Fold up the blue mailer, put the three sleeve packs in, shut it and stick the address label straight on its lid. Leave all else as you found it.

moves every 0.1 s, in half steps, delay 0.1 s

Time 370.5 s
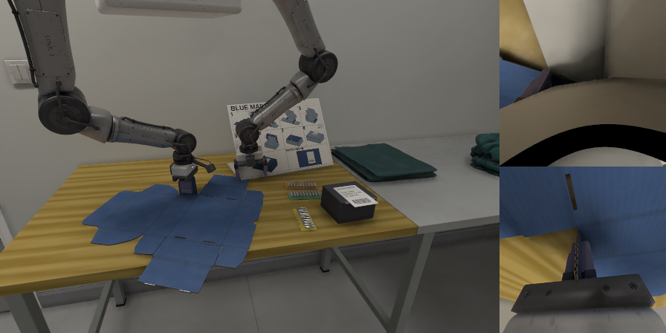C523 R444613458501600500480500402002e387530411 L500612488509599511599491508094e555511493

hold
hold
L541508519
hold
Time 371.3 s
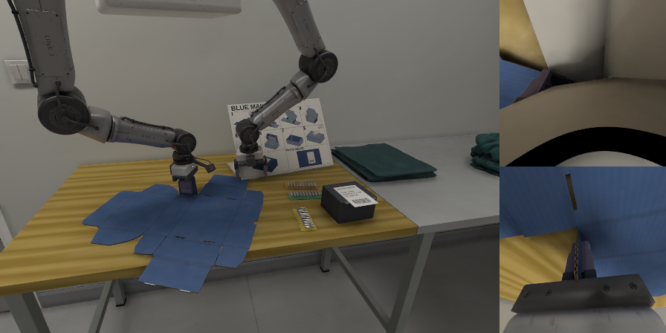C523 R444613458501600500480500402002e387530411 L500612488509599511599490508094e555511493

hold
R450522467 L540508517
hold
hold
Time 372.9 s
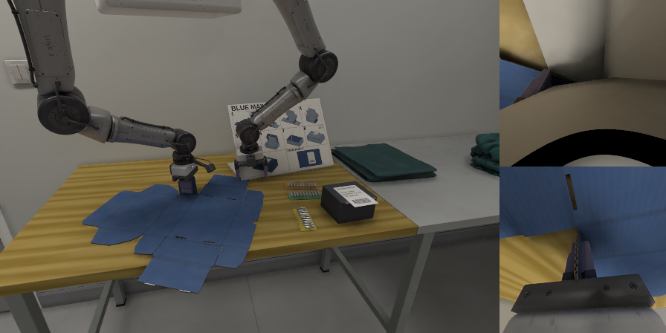C523 R444613458501600500480500402002e387530411 L500612488509599511599490508094e555511493

L541508519
hold
hold
hold
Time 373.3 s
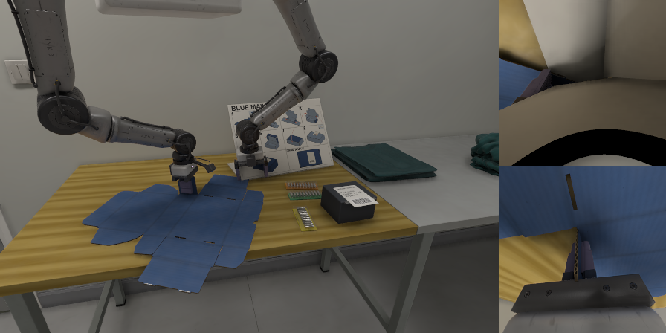C523 R444613458502600500480500402002e387530411 L500612488509599511599490508094e555511493

hold
hold
R449524470488506519500 L540508517501502502500
hold
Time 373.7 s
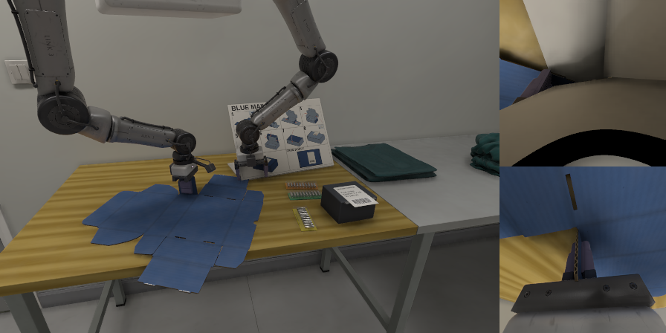C523 R444613458502600500480500402002e387530411 L500612488509599511599490508094e555511493

hold
hold
hold
R449522470
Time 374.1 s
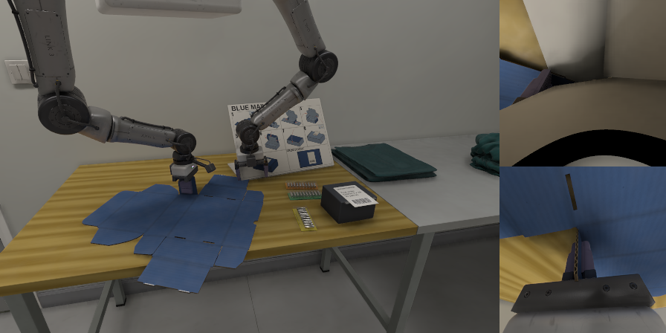C523 R444613458501600499480500402002e387530411 L500612488509599511599490508094e555511493

hold
hold
hold
L541510519501500502500
hold
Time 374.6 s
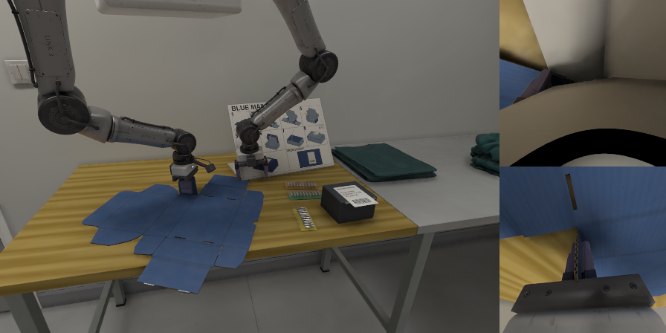C523 R444613458501600499480500402002e387530411 L500612488509599511599490508094e555511493

hold
hold
hold
hold
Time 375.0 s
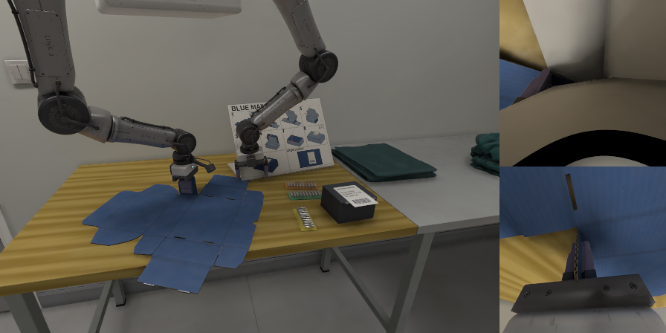C523 R444613458501600499480500402002e387530411 L500612487509599511599490508094e555511493

hold
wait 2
L539508520
hold
hold
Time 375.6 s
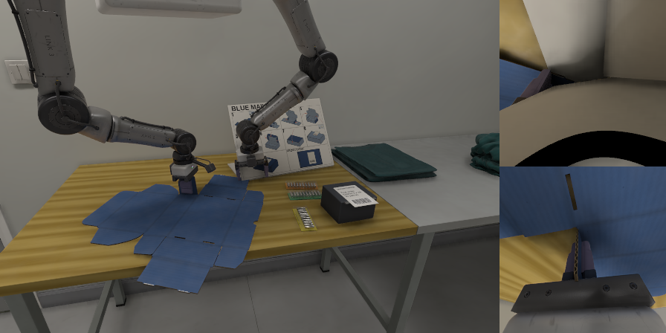C523 R444613458501600499480500402002e387530411 L500612488509599511599490508094e555511493

hold
L540508517
hold
hold
hold
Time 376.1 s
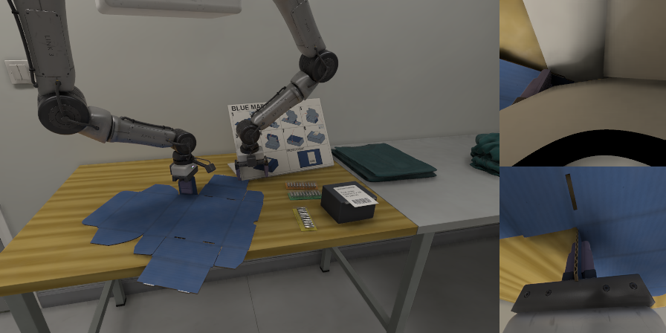C523 R444613458501600499480500402002e387530411 L500612487509599511599490509094e555511493

R449522472490506519500
hold
hold
L540510517501500502500
